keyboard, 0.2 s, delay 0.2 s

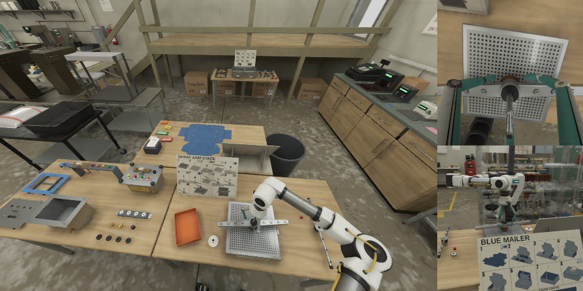R 190 878 305, 0 100 0, 88 0 -47, 75, tips 0 -44 199, 38 22 200, -38 22 200. Base. Camera 982, 0 68 73, 100 0 0

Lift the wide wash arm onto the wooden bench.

> x3 thumb 0 3 0 index -3 -1 0 middle 2 -1 0
